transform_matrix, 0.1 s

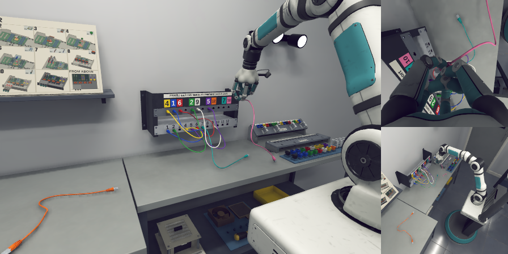R 695 -180 1182, 29 -10 -95, -30 93 -19, 8, tips 0 -6 141, -14 5 115, 6 10 138, -7 16 141, 20 7 90. Base. Camera -78 449 1308, 87 -40 -27, -41 -91 2
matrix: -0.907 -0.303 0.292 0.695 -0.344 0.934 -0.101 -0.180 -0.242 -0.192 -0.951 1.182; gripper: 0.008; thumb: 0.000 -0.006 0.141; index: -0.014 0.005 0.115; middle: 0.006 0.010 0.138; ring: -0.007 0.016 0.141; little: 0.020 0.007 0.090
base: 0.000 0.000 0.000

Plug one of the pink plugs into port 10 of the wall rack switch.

matrix: -0.920 -0.281 0.271 0.703 -0.313 0.946 -0.080 -0.169 -0.234 -0.159 -0.959 1.134; gripper: 0.000; thumb: 0.000 0.010 0.128; index: -0.018 0.006 0.107; middle: 0.002 0.001 0.131; ring: -0.003 0.002 0.132; little: 0.020 0.007 0.093
